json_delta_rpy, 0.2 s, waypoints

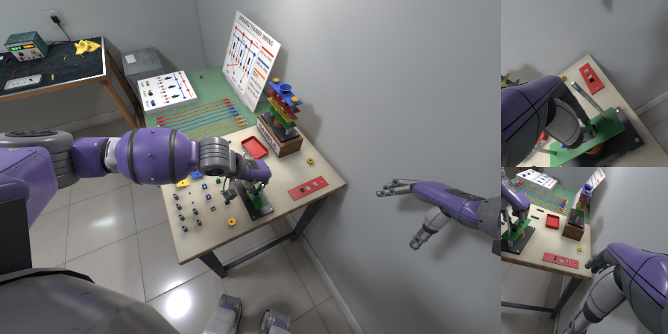R 328 -249 201, -8 16 -98, 91 42 0, 96, tips 15 -12 123, 21 106 124, 4 106 125, -13 107 122. L 373 79 83, -1 1 -100, -66 75 2, 1, tips 17 -34 124, 16 -56 125, 6 -45 63, -10 -43 56. Base. Camera 92 19 606, 56 16 -82, 27 -96 0

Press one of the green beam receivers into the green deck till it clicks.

{"right": {"position": {"x": 0.7, "y": 0.2, "z": 0.2}, "thumb": {"thumb_x": -0.1, "thumb_y": 0.1, "thumb_z": 0.0}, "index": {"index_x": 0.0, "index_y": -0.1, "index_z": 0.0}, "ring": {"ring_x": 0.0, "ring_y": -0.1, "ring_z": 0.0}}, "left": {"position": {"x": 0.5, "y": 2.2, "z": -3.7}, "rotation": {"roll": 0.3, "pitch": 0.1, "yaw": 0.1}, "grip": 0.00, "thumb": {"thumb_x": 3.5, "thumb_y": -30.5, "thumb_z": -13.9}, "index": {"index_x": 6.5, "index_y": 30.6, "index_z": -16.8}, "middle": {"middle_x": 0.0, "middle_y": 0.0, "middle_z": 0.2}, "ring": {"ring_x": 0.0, "ring_y": -0.1, "ring_z": 0.0}}, "base": {"forward": -0.1, "left": 0.0, "turn_left": 0.0}}
